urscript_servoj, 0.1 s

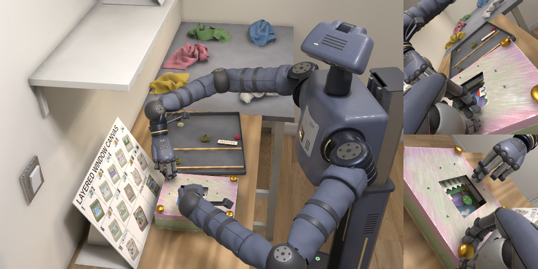R joints 71 38 -73 80 107 -74 -65, 546 -131 84, 0 0 -100, -18 98 0, 18, tips 14 30 124, 24 63 126, 7 62 125, -10 40 59, -21 40 54. L joints 67 45 -79 100 115 -51 -57, 469 55 85, -1 -27 -96, 8 96 -27, 3, tips 15 -38 124, 23 -57 126, 6 -56 126, -10 -40 67, -22 -39 60. Torso joints 658. Base. Camera 554 1149 1165, -8 -81 -59, -99 11 -2
servoj([1.2347, 0.6604, -1.2806, 1.3894, 1.8742, -1.2983, -1.1328]) # right
rq_move(208) # right
set_thumb([0.014, 0.030, 0.124]) # right
set_index([0.024, 0.063, 0.126]) # right
set_middle([0.007, 0.062, 0.125]) # right
set_ring([-0.010, 0.040, 0.059]) # right
set_little([-0.021, 0.040, 0.054]) # right
servoj([1.1662, 0.7843, -1.3777, 1.7427, 2.0046, -0.8894, -1.0027]) # left
rq_move(247) # left
set_thumb([0.015, -0.038, 0.124]) # left
set_index([0.023, -0.057, 0.126]) # left
set_middle([0.006, -0.056, 0.126]) # left
set_ring([-0.010, -0.040, 0.067]) # left
set_little([-0.022, -0.039, 0.060]) # left
set_torso([0.658])
set_base([0.000, 0.000, 0.0000])

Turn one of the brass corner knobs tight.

servoj([1.2297, 0.7597, -1.3214, 1.5682, 1.7236, -1.0619, -0.6993]) # right
rq_move(246) # right
set_thumb([0.017, 0.041, 0.121]) # right
set_index([0.023, 0.057, 0.124]) # right
set_middle([0.006, 0.059, 0.123]) # right
set_ring([-0.010, 0.041, 0.057]) # right
set_little([-0.021, 0.041, 0.052]) # right
servoj([1.1422, 0.7776, -1.3858, 1.7210, 2.0037, -0.8866, -1.0304]) # left
rq_move(188) # left
set_thumb([0.013, -0.016, 0.127]) # left
set_index([0.023, -0.056, 0.125]) # left
set_little([-0.021, -0.040, 0.060]) # left
set_base([0.000, 0.000, -0.0002])
